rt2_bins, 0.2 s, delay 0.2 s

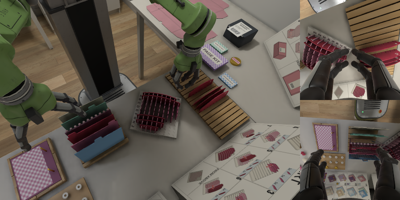R 453 -323 230, 0 0 -100, 0 100 0, 126, tips 18 -74 147, 18 74 147, -18 74 147, -18 -74 147. L 508 121 108, 8 -5 -100, 39 92 -2, 6, tips 18 11 146, 18 -10 147, -18 -11 147, -18 11 147. Base. Camera 737 -250 654, -38 35 -86, 62 78 4

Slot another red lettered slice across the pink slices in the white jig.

0 128 128 128 128 128 128 0 128 128 128 128 128 128 128 128 128 128 128 128 135 147 126 129 128 67 243 128 128 128 128 128 128 128 128 128 128 128 128 128 128 128
